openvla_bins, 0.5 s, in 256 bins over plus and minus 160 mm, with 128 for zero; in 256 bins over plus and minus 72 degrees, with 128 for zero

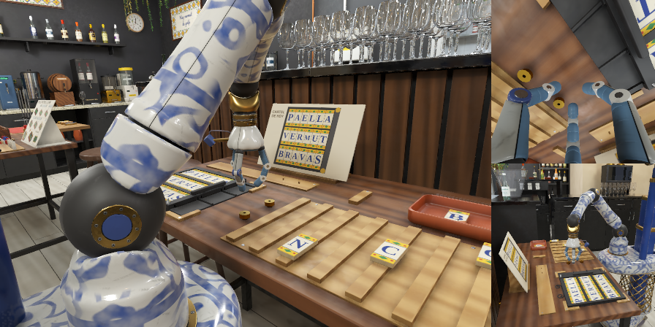R 4 48 785, 4 97 26, 41 -25 88, 37, tips 0 -30 147, 22 12 147, -21 12 146. Base. Camera 291, -4 -97 -25

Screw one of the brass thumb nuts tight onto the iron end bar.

167 139 110 127 113 124 65 128 132 128 133 131 129 123 130 129 128 128 128
